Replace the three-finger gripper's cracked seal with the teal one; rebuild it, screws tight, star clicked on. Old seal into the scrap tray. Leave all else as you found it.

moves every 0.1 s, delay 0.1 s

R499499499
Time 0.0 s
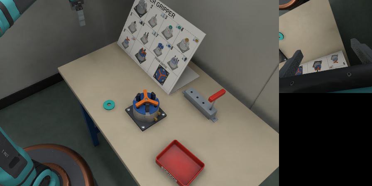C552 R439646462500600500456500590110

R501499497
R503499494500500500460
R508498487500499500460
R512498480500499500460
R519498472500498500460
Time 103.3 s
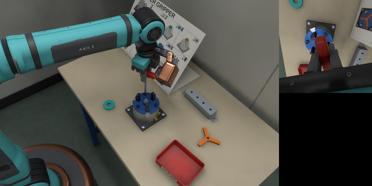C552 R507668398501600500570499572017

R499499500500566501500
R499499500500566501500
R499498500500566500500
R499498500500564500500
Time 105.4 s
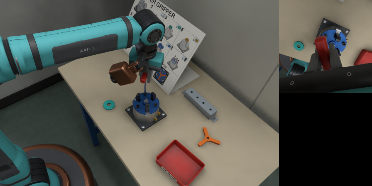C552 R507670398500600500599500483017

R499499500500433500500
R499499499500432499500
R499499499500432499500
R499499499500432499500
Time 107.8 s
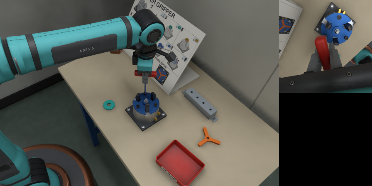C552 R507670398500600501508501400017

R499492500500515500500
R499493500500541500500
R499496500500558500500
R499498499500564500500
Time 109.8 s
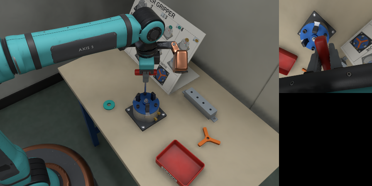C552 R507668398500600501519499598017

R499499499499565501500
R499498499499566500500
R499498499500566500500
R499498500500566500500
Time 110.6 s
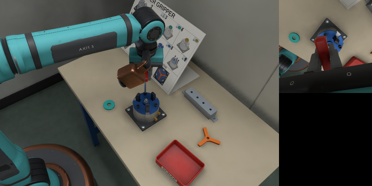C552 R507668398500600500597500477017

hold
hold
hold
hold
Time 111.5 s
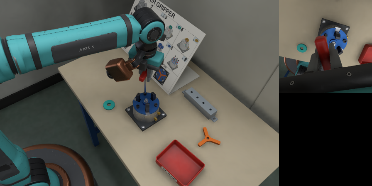C552 R507669398500600500591500458017

R499501499500483500500
R499499499500465500500
R499499500500449500500
R499499500499438500500
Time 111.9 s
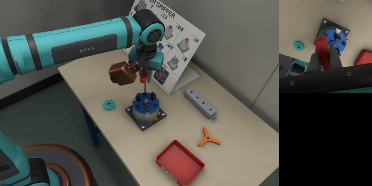C552 R507670398500600501599500484017

R499499500499434500500
R499499499500433500500
R499499499500433500500
R499499499500434500500
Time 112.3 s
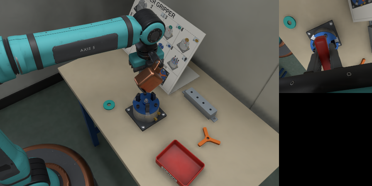C552 R507670398499600500581500559017

R499499499500434499500
R499499499500433499500
R499499499500433499500
R499499500500433500500
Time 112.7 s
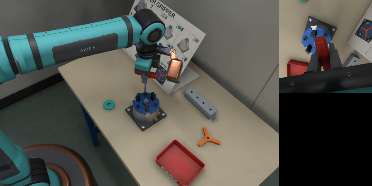C552 R507670398500600500512500599017

R499499500500433500500
R499499499500433500500
R499499499501433500500
R499499499501433500500
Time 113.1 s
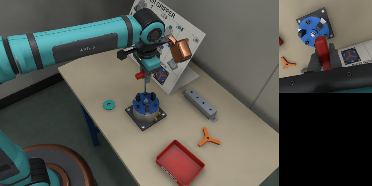C552 R507670398500600500436500577017

R499499499500433500500
R499499500500434500500
R499499500500434500500
R499499500500433500500
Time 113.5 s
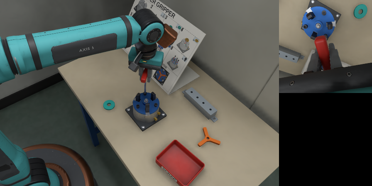C552 R507669398501600500400501506017

R499499499500433500500
R499499499500433500500
R499499499500433501500
R499499500499433501500
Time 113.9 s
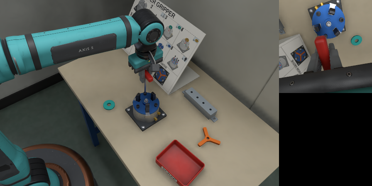C552 R506669398501600501427501431017

R499499500499433501500
R499499500500435500500
R499499499500455500500
R499498499500481500500
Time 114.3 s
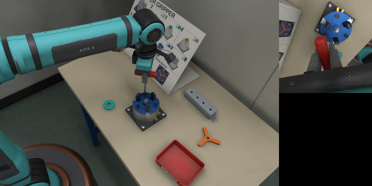C552 R507669398500600501499501400017

R499496500500503500500
R499493500500513500500
R499494500500512500500
hold
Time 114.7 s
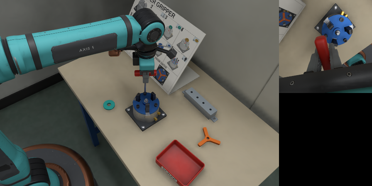C552 R507668398500600500499500400017

hold
R499498499
hold
hold
hold
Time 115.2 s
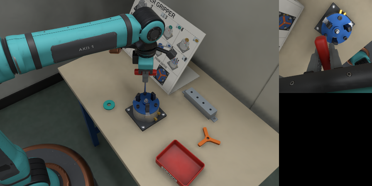C552 R506668398500600500496500400017

R500494500
R500489500
R503479499500504500500
R508472498500509500500
R517472496500519500500
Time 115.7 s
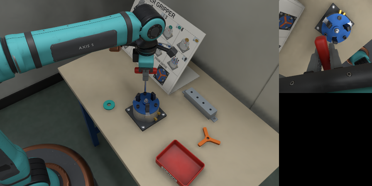C552 R507663398500600500493500400017

R526477495500528500500
R536487493500539500500
R542493493500546500500
R546498491500550500500
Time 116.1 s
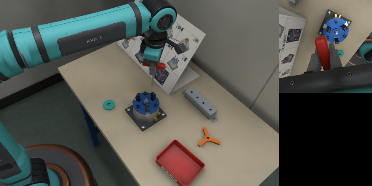C552 R517656396500600500458500409017

R547499491500551499500
R547499491500552499500
R547500491500552499500
R547503491500552499500
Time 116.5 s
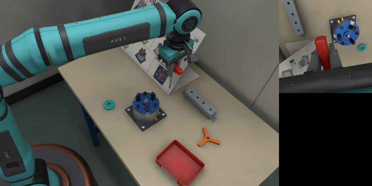C552 R534656393499600501413500451017

R548507491499552499500
R548515492499552499500
R548524492500552499500
R547533492500552499500
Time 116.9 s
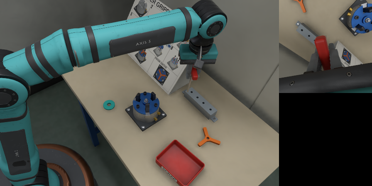C552 R551660391499600500401499513017

R545537492500551499500
R541537492500546499500
R535532494500539499500
R525523496499528499500
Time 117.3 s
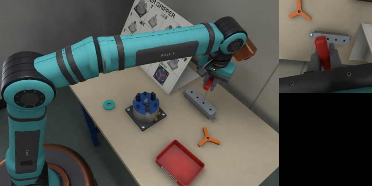C552 R567673388500600500426499567017

R516515497499518500500
R508507499500509500500
hold
R500499500500501499500
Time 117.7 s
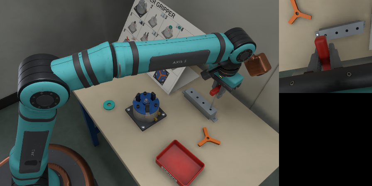C552 R573678387500600500442500581017

hold
hold
hold
hold
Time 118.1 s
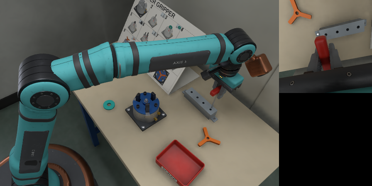C552 R573678387500600500442500582017

R498503501
R498507501
R498511501
R499512500
R499512500
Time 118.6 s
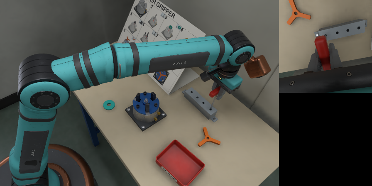C552 R573681387500600500442500582017

R499513500
R498514500
R499514500
R499511500
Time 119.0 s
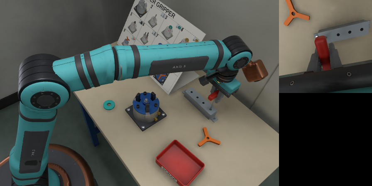C552 R573687387500600500442500582017

R499507500
hold
hold
R499500500500500500523
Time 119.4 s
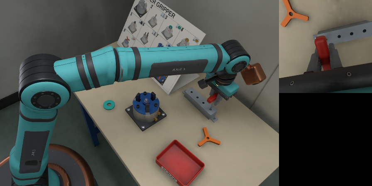C552 R573689387500600500442500582017

hold
hold
hold
R499497501
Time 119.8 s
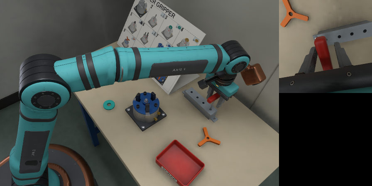C552 R573690387500600500442500582040

R499493501
R499486500
R499474500
R498464500
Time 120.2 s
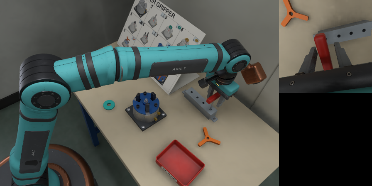C552 R573687387500600500442500582040

R499459500
R498462500500500500540
R495472499500500500540
R488482499500500500540
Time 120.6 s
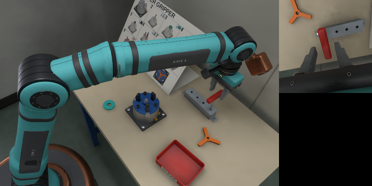C552 R573674387500600500442500582061

R476491497500500500538
R464495496
R451497494
R441498493
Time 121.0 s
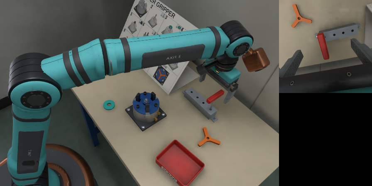C552 R564671386500600500442500582110

R436499493
R435499494
R438499497
R441498499
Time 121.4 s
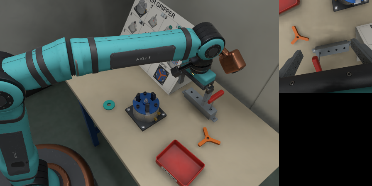C552 R543671383501600500442500582110

R445498502
R448498504
R452499507
R455499509500499501500
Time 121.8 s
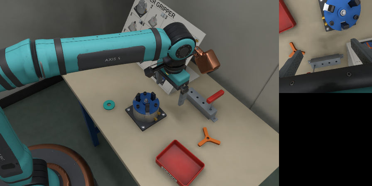C552 R524671384501600500442501582110

R461502509
R468506509
R476515506
R484523505
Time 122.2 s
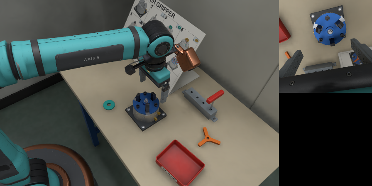C552 R511673387500600500442500581110

R490530502
R495531501
R498525500
R499517500
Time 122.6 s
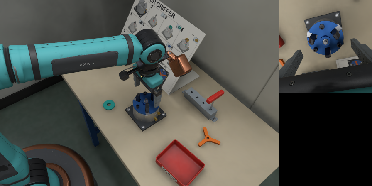C552 R507683388500600500442500581110

R499508500
hold
hold
hold
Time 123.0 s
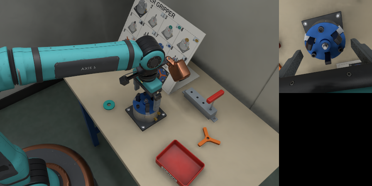C552 R507686388500600500442500581110

R500506499
R500513499
R500518499
R499517500
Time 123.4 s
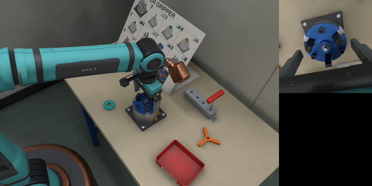C552 R508690388500600500442500581110

R499512500
hold
hold
R499499499
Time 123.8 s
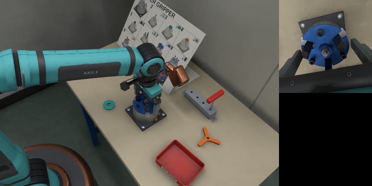C552 R508693388500600500442500581110

R499499499500500500460
R499499499500500500460
R499499500500500500460
R499499500500500500490
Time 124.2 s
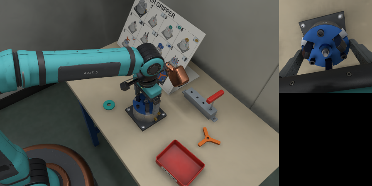C552 R508693388500600500442500581103

R499499500500500500490
R499499500500500500490
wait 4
R499493499
R499486499
R499472500
R499461500
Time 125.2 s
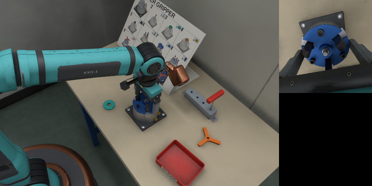C552 R508691388500600500442500581103

R499456500
R498458501
R495469507
R490480514
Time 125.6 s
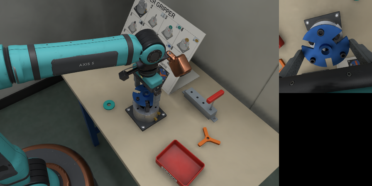C552 R507677388500600500442500581103

R483490524
R477496532
R471498539
R468500544
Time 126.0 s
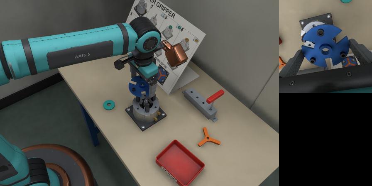C552 R502674397500600499442500581103

R466505547
R466513548
R467524546
R469533544
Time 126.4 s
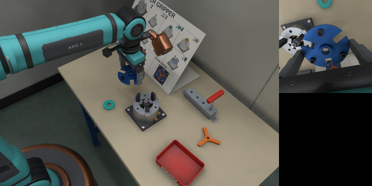C552 R490676413500600499442501581103

R473541537
R479545529
R486547518
R492547510
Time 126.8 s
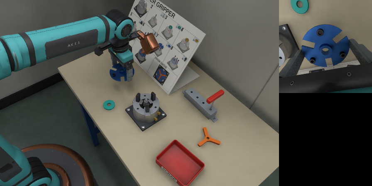C552 R481691426500600499442501581103

R496544504
R498538501
R499528499
R499519499
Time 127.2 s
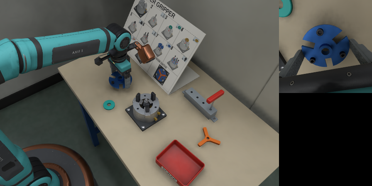C552 R480706428499600499442500581103

R500510499
R500506499
hold
hold
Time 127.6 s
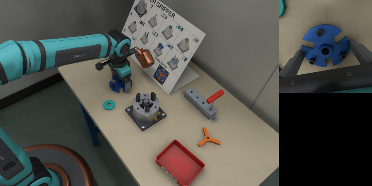C552 R480711428500600500442500581103

hold
R499499499500500500510
hold
hold
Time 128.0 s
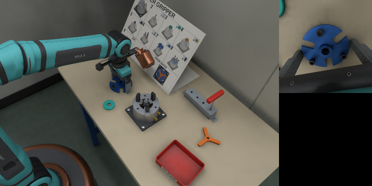C552 R480711428500600500442500581110

hold
R499496500
R499491500
R500481499
R500468499
R502457497500500500460
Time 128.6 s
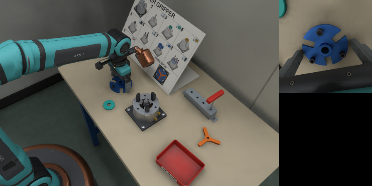C552 R480707428500600500442500581110

R506450493500500500460
R513448486500500500460
R520447478500500500460
R527451471500500500466
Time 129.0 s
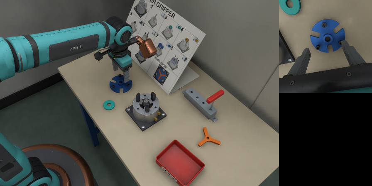C552 R483690425500600500442500581054

R533457465
R538469461
R540481459
R540491458
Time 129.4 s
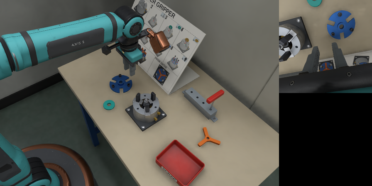C552 R495676413499600500442499581030

R539497458
R536502461
R532508466
R525512474
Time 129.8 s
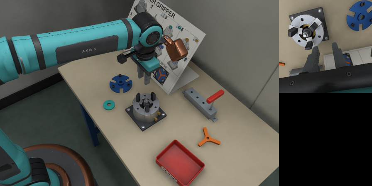C552 R508676399499600500442499581030

R517513482
R509510490500500499500
hold
hold
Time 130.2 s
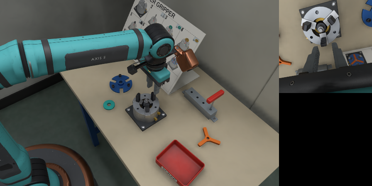C552 R514680393499600500442499581030

hold
R499499499
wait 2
R499503500
R499508500
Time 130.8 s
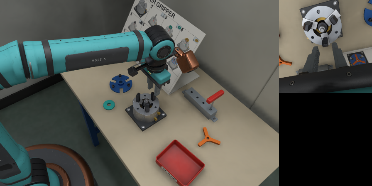C552 R514680393500600500442500581030

R499517500
R499523499
R499523499
R499517499
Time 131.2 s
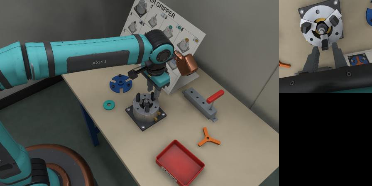C552 R514687393500600500442500581030

R499509500
hold
hold
hold
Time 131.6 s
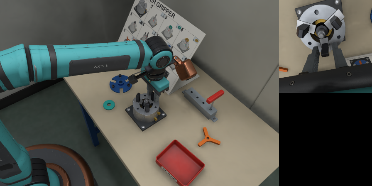C552 R514690393500600500442500581030

R500499500500500500470
hold
hold
hold
